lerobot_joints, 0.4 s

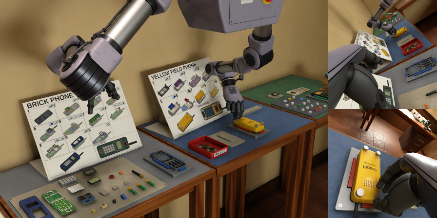R joints 12 15 60 25 -109 -164, 307 -395 60, 0 0 -100, -92 40 0, 18, tips 15 30 124, 22 63 125, 5 63 125, -11 40 66, -27 38 59. L joints -18 53 125 90 -68 -58, 320 281 289, 0 -17 -99, -18 97 -17, 96, tips 15 12 123, 26 -105 124, 5 -106 125, -16 -106 122, -40 -102 103. Torso joints 731. Base. Camera -832 924 767, 73 -58 -36, -63 -78 -3
{"right_j1.pos": 12.0, "right_j2.pos": 15.2, "right_j3.pos": 59.5, "right_j4.pos": 25.0, "right_j5.pos": -108.5, "right_j6.pos": -164.5, "right_grip.pos": 19, "right_thumb_x.pos": 15.1, "right_thumb_y.pos": 30.3, "right_thumb_z.pos": 124.2, "right_index_x.pos": 21.9, "right_index_y.pos": 63.5, "right_index_z.pos": 125.2, "right_middle_x.pos": 5.0, "right_middle_y.pos": 63.1, "right_middle_z.pos": 125.3, "right_ring_x.pos": -11.3, "right_ring_y.pos": 40.1, "right_ring_z.pos": 65.7, "right_little_x.pos": -27.1, "right_little_y.pos": 37.7, "right_little_z.pos": 59.5, "left_j1.pos": -17.8, "left_j2.pos": 53.3, "left_j3.pos": 124.9, "left_j4.pos": 89.6, "left_j5.pos": -68.2, "left_j6.pos": -58.2, "left_grip.pos": 100, "left_thumb_x.pos": 15.0, "left_thumb_y.pos": 12.0, "left_thumb_z.pos": 123.1, "left_index_x.pos": 25.9, "left_index_y.pos": -105.5, "left_index_z.pos": 124.4, "left_middle_x.pos": 5.0, "left_middle_y.pos": -106.2, "left_middle_z.pos": 125.3, "left_ring_x.pos": -16.1, "left_ring_y.pos": -106.3, "left_ring_z.pos": 121.7, "left_little_x.pos": -39.7, "left_little_y.pos": -102.0, "left_little_z.pos": 103.2, "t1.pos": 731.1, "forward.pos": 0.0, "left.pos": 0.0, "turn_left.pos": 0.0}

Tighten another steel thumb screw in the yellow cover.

{"right_j1.pos": 12.5, "right_j2.pos": 14.9, "right_j3.pos": 58.2, "right_j4.pos": 24.7, "right_j5.pos": -107.7, "right_j6.pos": -164.7, "right_grip.pos": 6, "right_thumb_x.pos": 15.1, "right_thumb_y.pos": 36.5, "right_thumb_z.pos": 124.3, "right_index_x.pos": 21.7, "right_index_y.pos": 56.3, "right_index_z.pos": 125.2, "right_middle_x.pos": 5.0, "right_middle_y.pos": 55.7, "right_middle_z.pos": 125.4, "right_ring_x.pos": -11.5, "right_ring_y.pos": 40.5, "right_ring_z.pos": 65.4, "right_little_x.pos": -27.4, "right_little_y.pos": 38.0, "right_little_z.pos": 59.0, "left_j1.pos": -17.8, "left_j2.pos": 53.4, "left_j3.pos": 124.9, "left_j4.pos": 89.7, "left_j5.pos": -68.1, "left_j6.pos": -58.2, "left_grip.pos": 100, "left_thumb_x.pos": 15.0, "left_thumb_y.pos": 12.0, "left_thumb_z.pos": 123.1, "left_index_x.pos": 25.9, "left_index_y.pos": -105.4, "left_index_z.pos": 124.4, "left_middle_x.pos": 5.0, "left_middle_y.pos": -106.2, "left_middle_z.pos": 125.3, "left_ring_x.pos": -16.1, "left_ring_y.pos": -106.3, "left_ring_z.pos": 121.7, "left_little_x.pos": -39.7, "left_little_y.pos": -102.0, "left_little_z.pos": 103.2, "t1.pos": 731.1, "forward.pos": 0.0, "left.pos": 0.0, "turn_left.pos": 0.0}
